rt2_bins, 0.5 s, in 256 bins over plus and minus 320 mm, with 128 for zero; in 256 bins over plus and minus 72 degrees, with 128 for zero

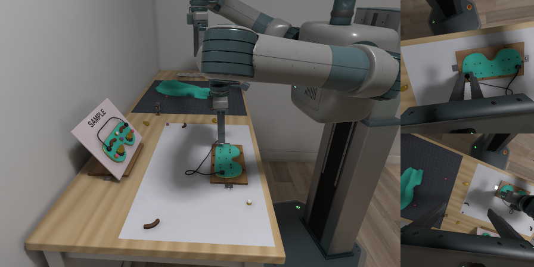R 469 -233 295, 0 0 -100, 0 100 0, 128. L 421 -2 53, -6 2 -100, 20 98 1, 15. Base. Camera 621 823 516, -13 -88 -47, -99 15 0

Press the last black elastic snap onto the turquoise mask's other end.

0 128 128 128 128 128 128 0 128 128 127 128 128 128 255 128 128 128
